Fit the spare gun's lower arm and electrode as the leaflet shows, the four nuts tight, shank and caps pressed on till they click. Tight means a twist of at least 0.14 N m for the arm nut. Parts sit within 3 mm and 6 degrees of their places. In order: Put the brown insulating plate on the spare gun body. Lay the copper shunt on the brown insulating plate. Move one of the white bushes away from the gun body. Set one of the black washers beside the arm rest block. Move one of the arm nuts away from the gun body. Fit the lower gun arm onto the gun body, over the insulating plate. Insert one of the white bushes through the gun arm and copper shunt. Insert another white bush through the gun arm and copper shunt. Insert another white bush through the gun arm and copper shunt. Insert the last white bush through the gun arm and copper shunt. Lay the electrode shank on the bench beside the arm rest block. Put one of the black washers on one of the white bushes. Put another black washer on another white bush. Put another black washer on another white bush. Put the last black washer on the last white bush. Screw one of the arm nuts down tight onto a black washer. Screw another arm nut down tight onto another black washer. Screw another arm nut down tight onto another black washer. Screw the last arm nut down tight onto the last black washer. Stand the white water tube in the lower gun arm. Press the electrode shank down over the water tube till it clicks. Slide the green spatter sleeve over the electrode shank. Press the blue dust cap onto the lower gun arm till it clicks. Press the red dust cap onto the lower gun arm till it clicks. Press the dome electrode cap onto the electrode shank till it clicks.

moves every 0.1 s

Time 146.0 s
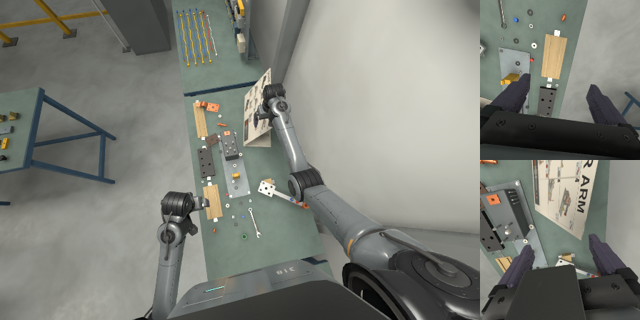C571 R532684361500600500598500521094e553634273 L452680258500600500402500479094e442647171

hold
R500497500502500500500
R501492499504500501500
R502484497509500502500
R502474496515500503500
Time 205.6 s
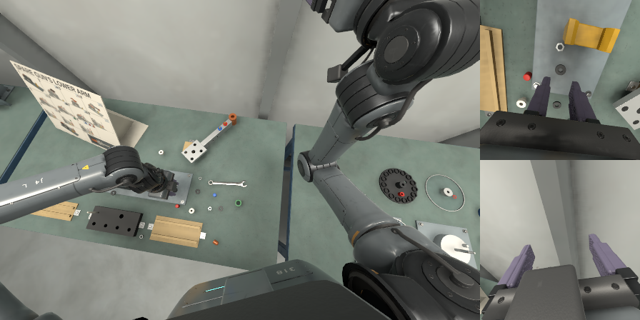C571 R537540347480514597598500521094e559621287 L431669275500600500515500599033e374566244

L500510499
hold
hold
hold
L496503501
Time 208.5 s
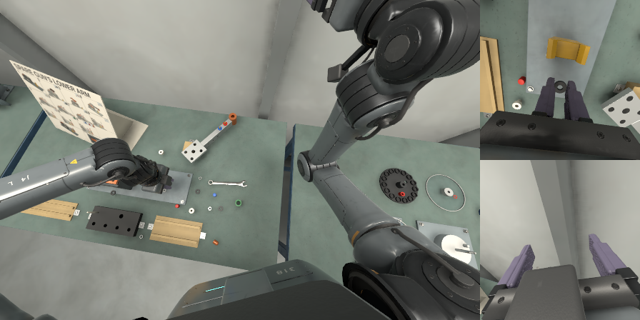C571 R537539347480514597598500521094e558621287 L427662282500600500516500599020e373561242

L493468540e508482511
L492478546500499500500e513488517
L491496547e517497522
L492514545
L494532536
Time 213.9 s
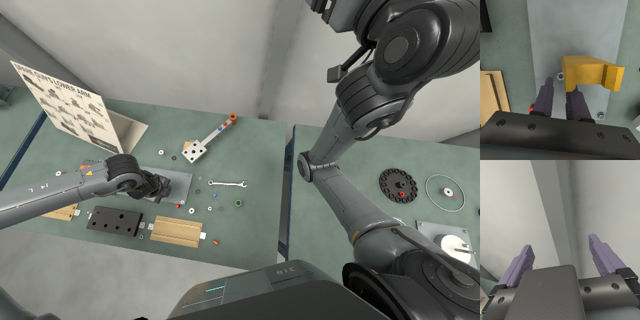C571 R537540347480514597598500521094e558622287 L420676274490599504537500593024e373566242

L496513500
L499507501
hold
L500501500
L500500500500500500476
hold
L500500500
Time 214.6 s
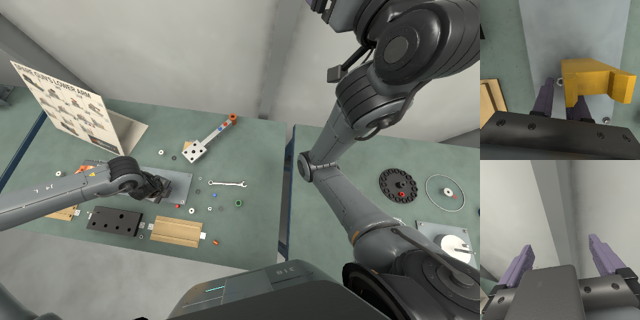C571 R537540347480514597598500521094e559622287 L419678274490599504540500592024e372568241

hold
hold
hold
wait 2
L500494500
L500485500
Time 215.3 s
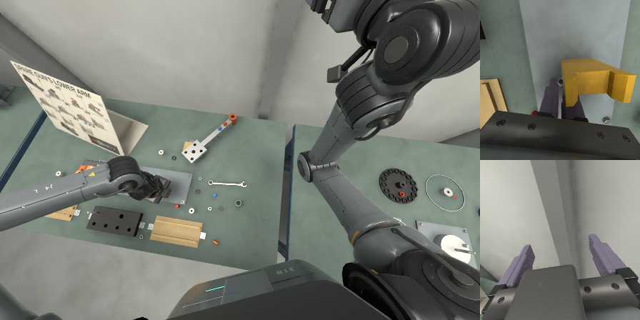C571 R537540347480514597598500521094e559622287 L419677274490599504540500592012e372568241

L500470500
L500457501
L500451506500501500500
L500452515499502500500
L501466531499505500500
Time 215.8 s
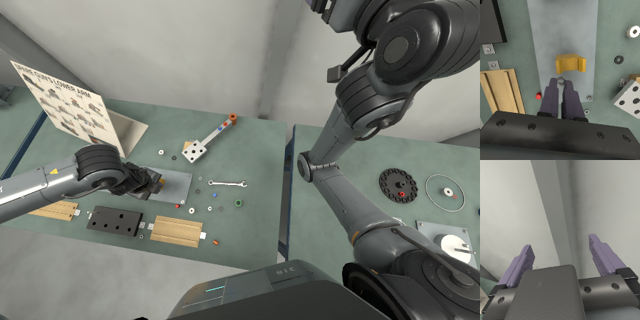C571 R537540347480514597598500521094e558622287 L419655277490599505541500591012e370557237

L502483546500507500500
L503500553500507500500e521495531
L503512553500508500500
L502520552501508500500
L501525549501507500500
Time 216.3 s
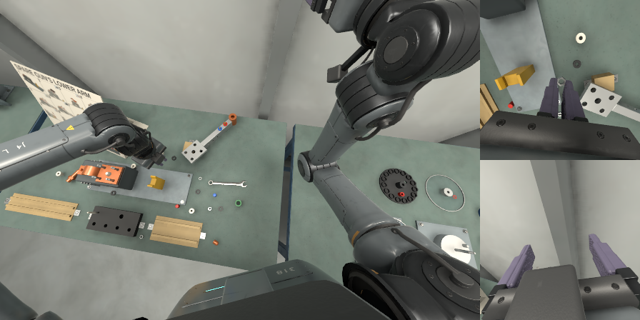C571 R537540347480514597598500520094e559621287 L421656304491600505554500584012e381556252

L501530546501507500500
L502534544501507500500
L502537537501506501500e527521525
L501537529501504501500e526521520
L500530516501502500500e516516511
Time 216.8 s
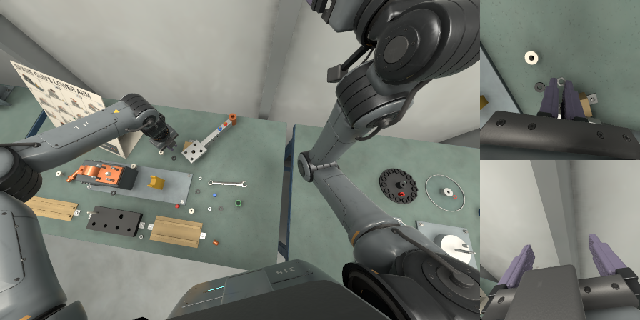C571 R537539347480514597598500520094e559621287 L422674326491599506563501578012e396567266

L500520506e507511504
L499510500
hold
hold
hold
L499501500
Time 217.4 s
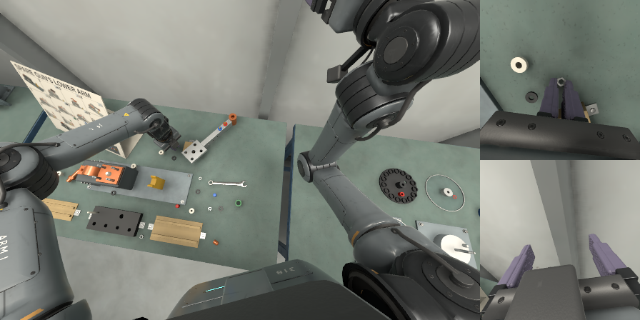C571 R537540347480514597598500521094e559622287 L422679327492599507563500578012e398570268

L499502500
L499504500
L500504500
L500503500
hold
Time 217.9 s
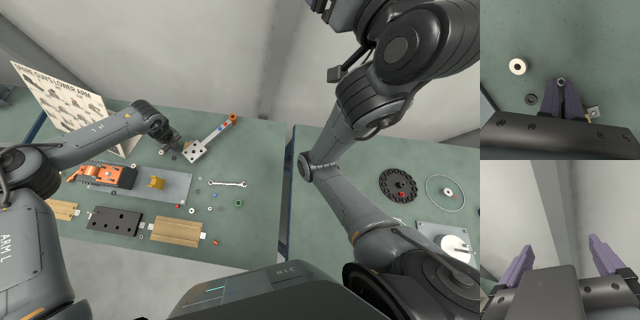C571 R537540347480514597598500521094e559622287 L422681327492599507563500578012e398571268

hold
L500501500500500500510
L500501500500500500508
hold
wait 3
L500500500
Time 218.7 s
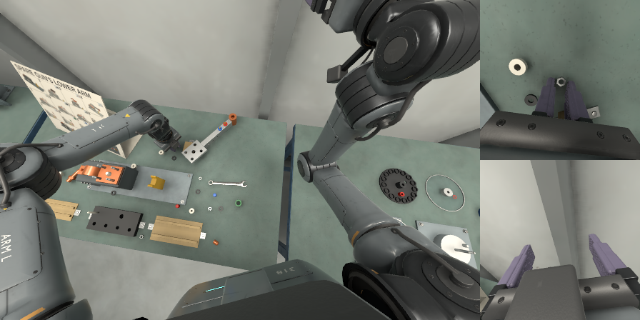C571 R537540347480514597598500521094e559622287 L422681327492599507563500578020e398571268

L500494500
L503486501500502500500
L513475504500513500500
L524469507499525499540
L535471509498535499540
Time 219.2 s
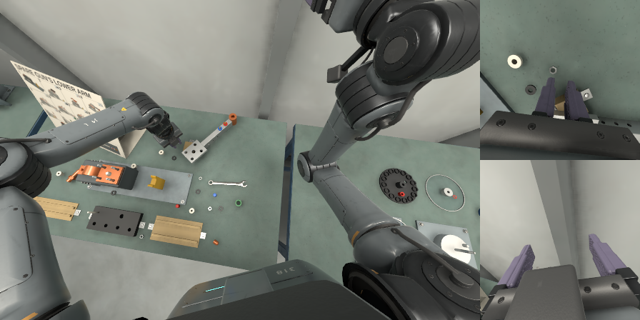C571 R537540347480514597598500521094e559622287 L427671329494600508577500564020e399565268

L541476511497542499540
L544480512497545499540
L544484512497545499540e534483515
L543488511497545500533e539485515
L543491511497545501500e543488514
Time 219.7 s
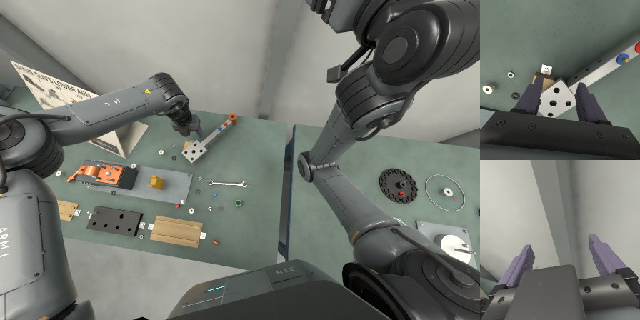C571 R537540347480514597598500521094e559622287 L451661335500600504599500485061e416556276

L542495511497544501500e543500513
L539499510497540501500e539505510
L527505507498529501500
L515508504500517501500
L506506502500508500500
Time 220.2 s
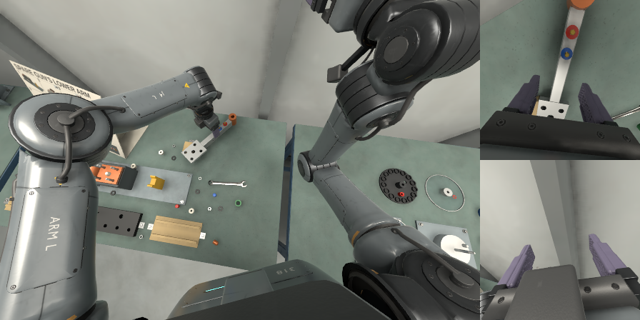C571 R537539347480514597598500521094e559621287 L468661339499600500571501430066e435557281

hold
hold
L500500500
L500501500500499500469
L501506501
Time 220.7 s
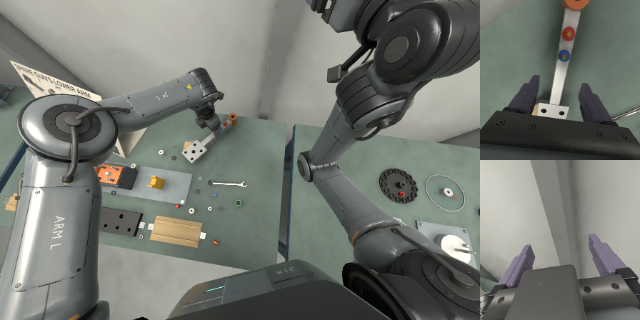C571 R537540347480514597598500521094e559621287 L468662339500600500570500429066e435557281

L501512501
L501519501e501519503
L501523501e502525501
L500525500e504522501
L500523500e504519499
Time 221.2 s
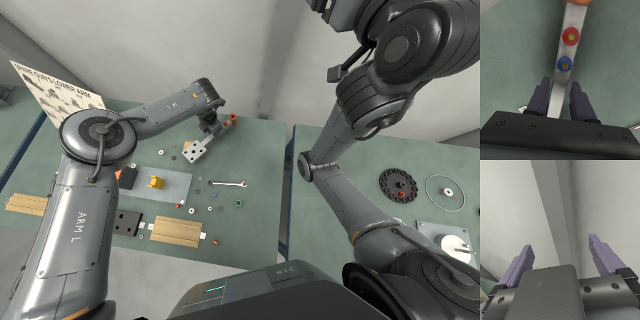C571 R537540347480514597598500521094e559622287 L469674340500600500570500429035e437567281

L500517501e504514500
L500511500e503508500
hold
hold
hold
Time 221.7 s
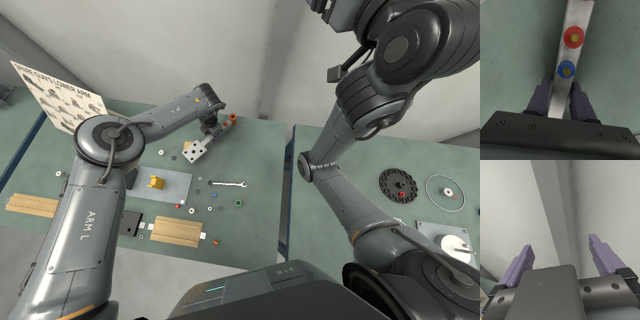C571 R537540347480514597598500521094e559621287 L469678340500600500570500429035e439571281

L500500500501499500465
hold
L500500500500500500500
hold
hold
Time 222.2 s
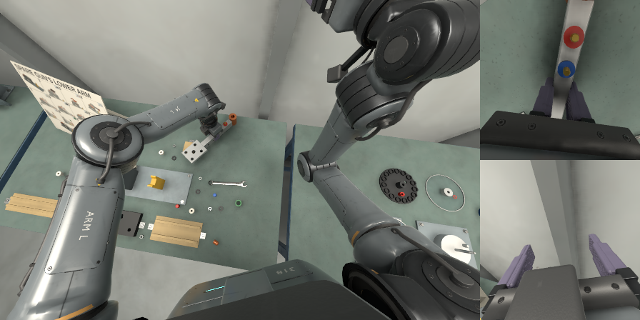C571 R537540347480514597598500521094e559621287 L469678340500600500571500429024e438571281

hold
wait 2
L499493499
L497485497500501500500
L489474493500505500500
L480464487500508500500
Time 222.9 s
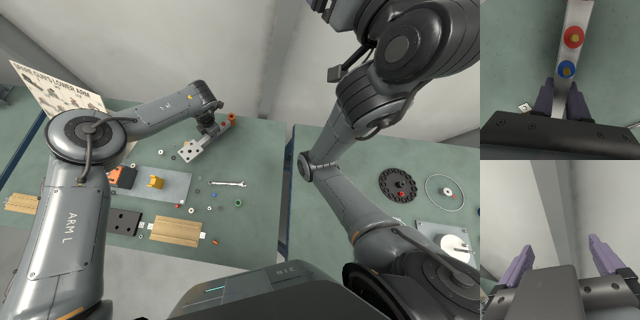C571 R537539347480514597598500521094e558621287 L466671337500600500567500426024e433566281

L474464481500509500500
L472469478500510500500
L472474476500511500500
L471474476500512500500
L470475475499512500500
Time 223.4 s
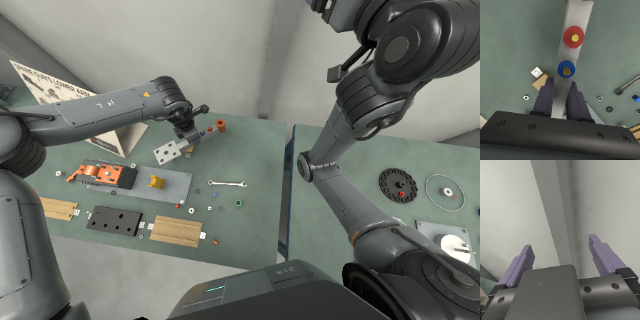C572 R537540347480514597598500521094e558621287 L450657324500600501549501413024e412551274

L469477475499512500500
L469479475500512500500e464489476
L469479475500512500500e465490474
L469480474500512500500
L469481474500512500500e467495470
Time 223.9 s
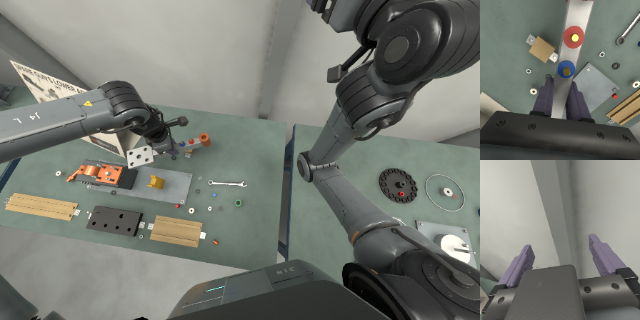C571 R537540347480514597598500521094e558621287 L433647309500600501527501404024e393543260

L468483473500512500500
L467484473500512500500
L467484474500512500500
L467486473499512500500
L467490473499513500500
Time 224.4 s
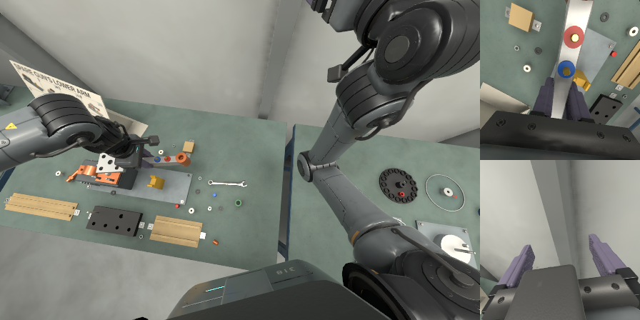C571 R537539347480514597598500521094e558621287 L415640294501600500502500400024e377541241

L467494473500513500500
L470501474500511500500
L474509477500509500500
L484512487500505501500
L494510496500502501500e496510497
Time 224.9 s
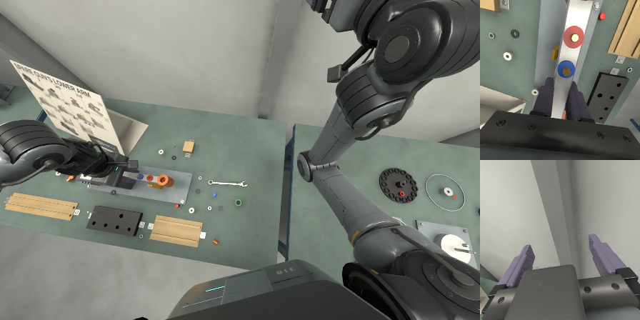C572 R537540347480514597598500521094e558621287 L403645283500600500484500401024e367546225

L499504501500500500500
hold
hold
hold
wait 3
L500497502
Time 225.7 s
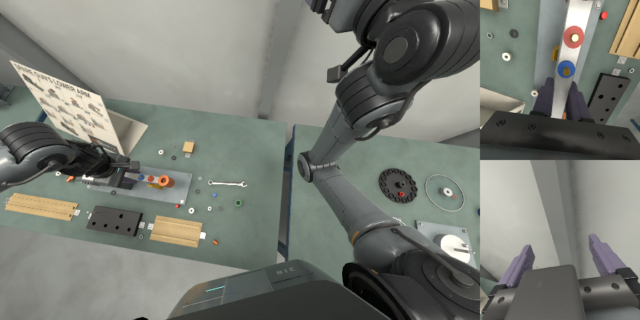C571 R537540347480514597598500521094e558622287 L403646283500600500485500401024e367548225

hold
hold
hold
hold
L498498500
L498499500
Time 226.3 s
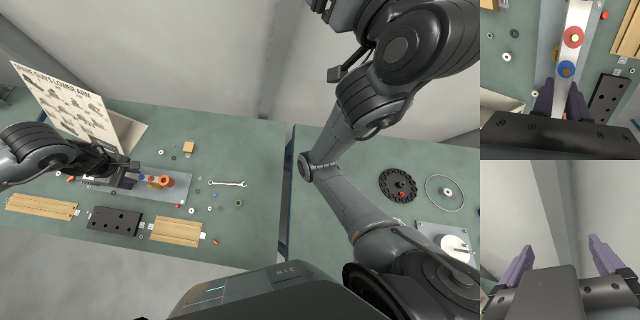C571 R537540347480514597598500521094e558622287 L402647283500600500485500401024e367548226

L498501500
L499502501
L499502501
L500502501
L500502501
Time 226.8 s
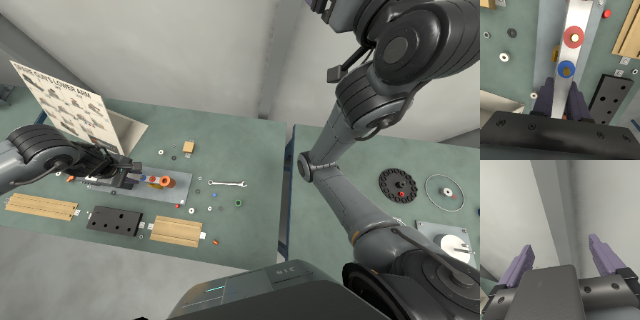C571 R537540347480514597598500521094e558622287 L402650283500600500485500401024e367549226

L499502501e500507502
L499502501e500509502
L499502500500500500500e500507501
L499502500
L499502500
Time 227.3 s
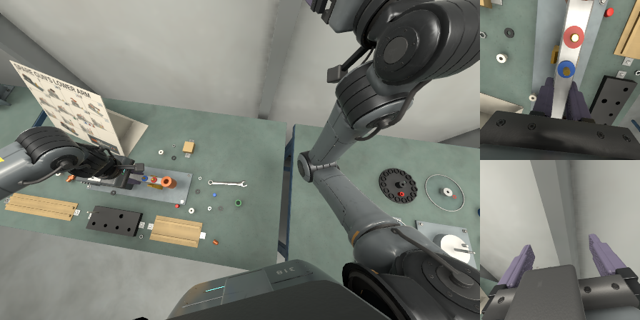C571 R537540347480514597598500521094e558622287 L402653283500600500484500401024e366552227

L499502501
L500502501
L500502501
L500502500
L499502500
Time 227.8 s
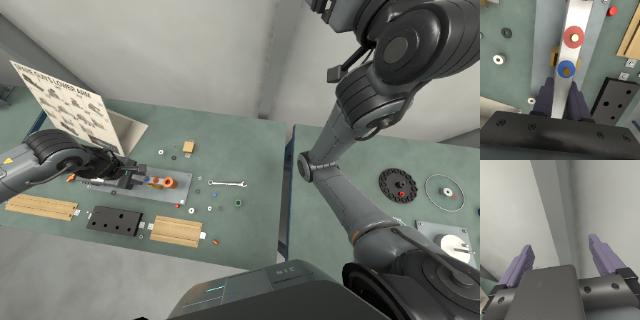C571 R537540347480514597598500521094e558622287 L402656283500600500484500401024e367554228

L499501501
L499499501
hold
hold
L500500500500500501510
L500500500500500501507
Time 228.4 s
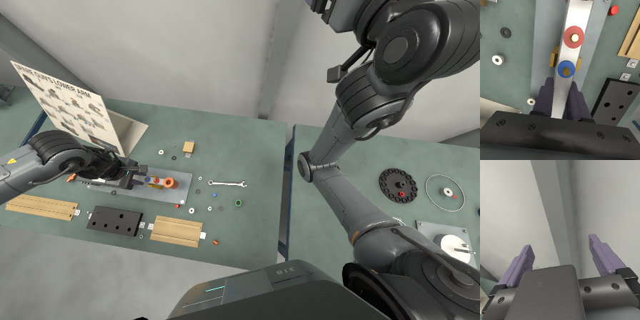C571 R537540347480514597598500521094e559622287 L402657283500600500484500401024e367554228

hold
hold
L500498500
L500494500
L500485503500499500500
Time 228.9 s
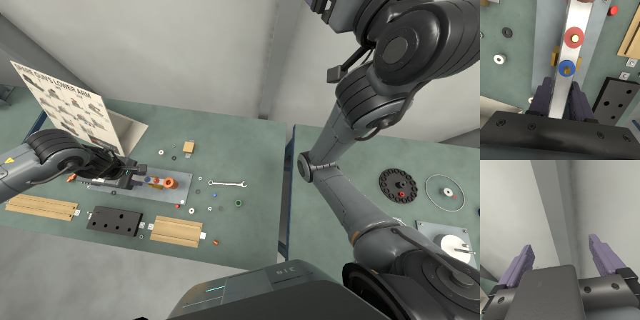C571 R537540347480514597598500521094e559622287 L402655283499600500485500401031e367554228

L500476508500497500500
L501477520500492500500
L502485538500485500500
L502498547500480500503
L502508547500480500500e521501538
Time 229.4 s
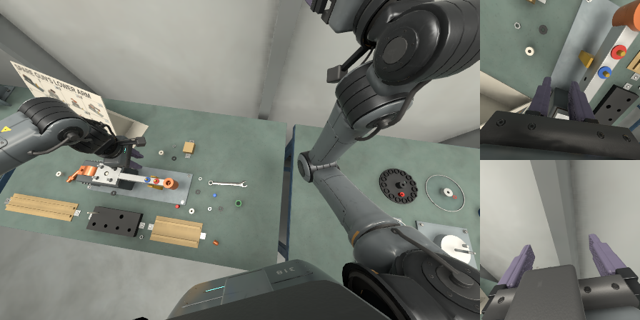C571 R537540347480514597598500520094e559622287 L403648300499600500509500400031e372550237

L502517542500481500500e522506537
L502525539501483500500
L501533532501487500500
L500539522500491500500
L500536512500494500500
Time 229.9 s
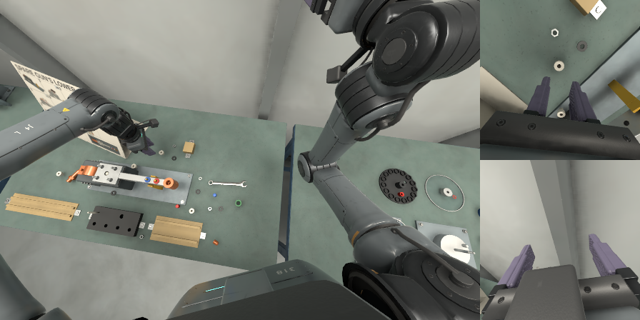C571 R537540347480514597598500521094e559622286 L404664317500600499534499406034e383559255

L500526505
L499515501
L499506500
hold
L500500500
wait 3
L500500499
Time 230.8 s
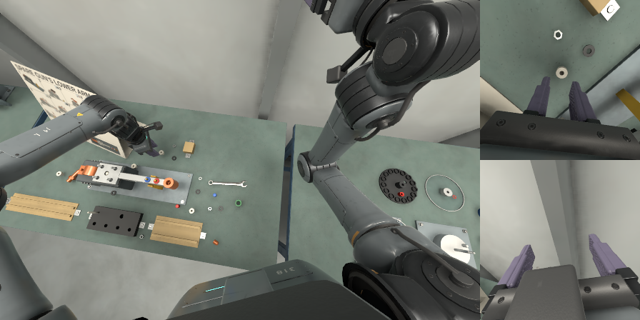C571 R537540347480514597598500521094e559622286 L404670318500600500535500406034e385563257

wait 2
L500500500
hold
L501501500
L504504501
L507509502
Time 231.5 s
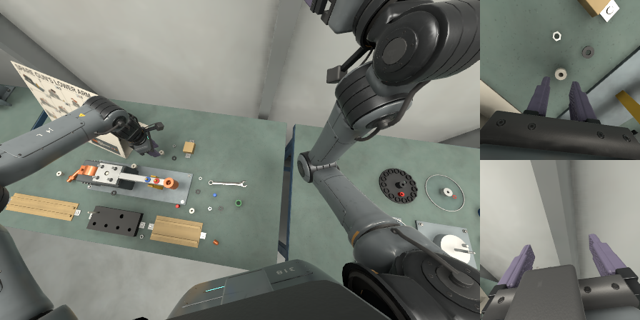C571 R537540347480514597598500521094e559622286 L405671318500600500535500406034e385564257

L507515502501499500500
L505518502
L503515501500500500500
L501510501
hold
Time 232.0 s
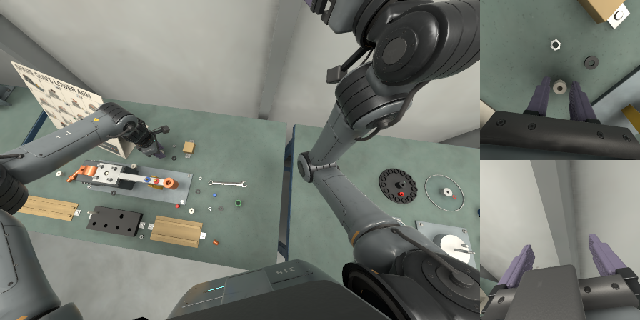C571 R537540347480514597598500521094e559622286 L407678319500600500536500407034e388568260

hold
L500500500500500500466
hold
hold
hold
hold
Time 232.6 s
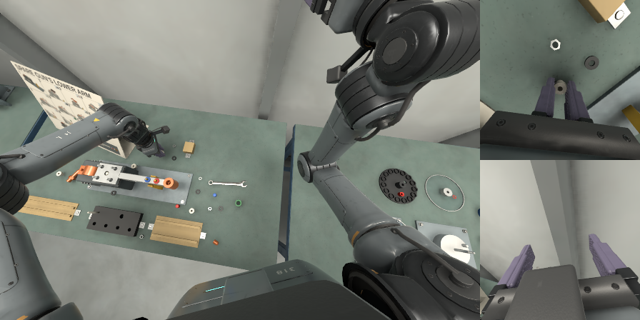C571 R537540347480514597598500521094e559622286 L407679319500600500536500407020e388569260

hold
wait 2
L500493500
L499484500
L496471498
L492459495
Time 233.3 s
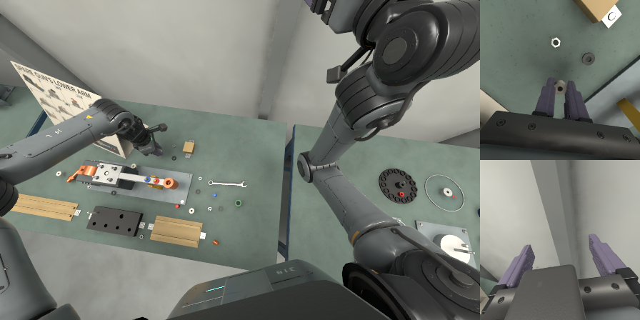C571 R537540347480514597598500521094e558622286 L406671319500600500536500407020e386564258

L485455491
L479456487
L473459483e483476474
L468463481e483479472
L464469478e483485470
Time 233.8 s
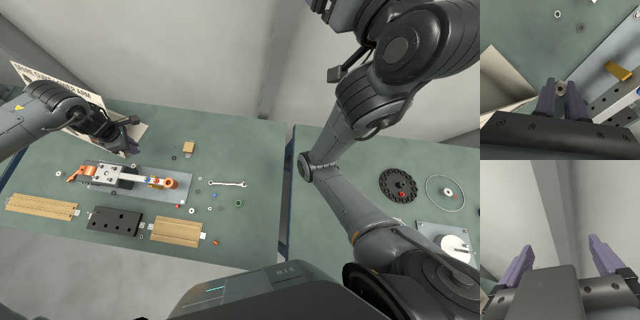C571 R537540347480514597598500521094e558622287 L394648311500600501536501407020e376551244

L462473477
L460479475
L459483475
L460492476
L464500479
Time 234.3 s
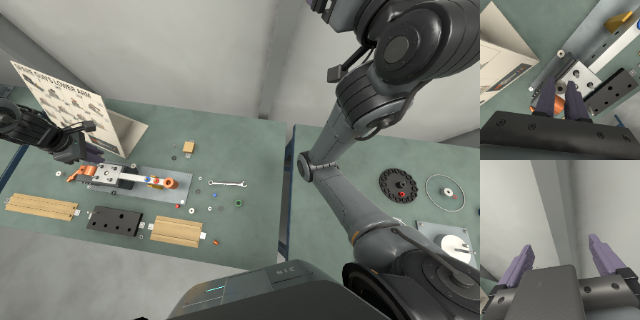C571 R537540347480514597598500521094e558621287 L372637298500600500536500407020e367549227

L478507486
L491510495
L499507499
L500502500
hold
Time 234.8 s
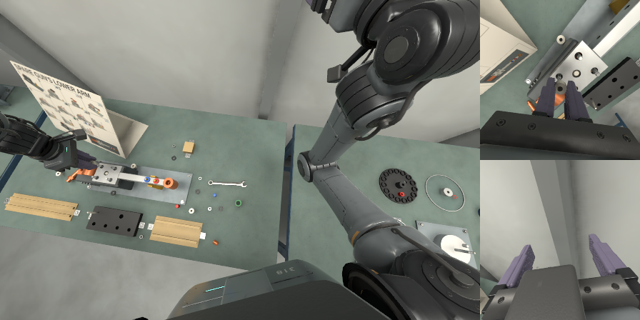C571 R537540347480514597598500521094e558621287 L366640294500600500535500407020e366551224

hold
hold
L500502501
L500504501
L500505501
